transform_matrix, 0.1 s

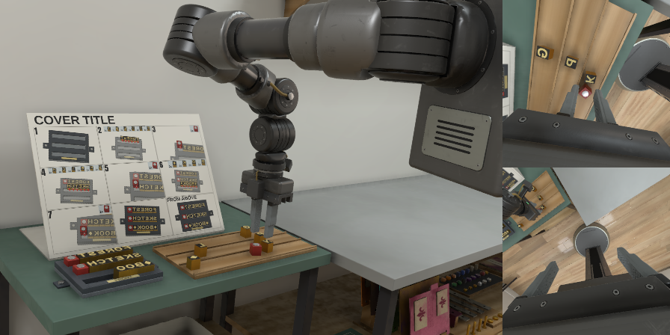R 317 8 451, 0 0 -100, 0 -100 0, 110. L 481 244 61, 0 0 -100, -91 -42 0, 29. Camera -509 710 430, 90 -39 -21, -37 -92 10
right matrix: 1.000 -0.001 0.000 0.317 -0.001 -1.000 0.000 0.008 0.000 0.000 -1.000 0.451; gripper: 0.110
left matrix: 0.416 -0.909 0.000 0.481 -0.909 -0.416 0.000 0.244 0.000 0.000 -1.000 0.061; gripper: 0.029

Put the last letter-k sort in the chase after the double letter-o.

right matrix: 1.000 -0.002 0.000 0.317 -0.002 -1.000 0.000 0.008 0.000 0.000 -1.000 0.451
left matrix: 0.419 -0.908 0.000 0.487 -0.908 -0.419 -0.001 0.226 0.001 0.001 -1.000 0.056
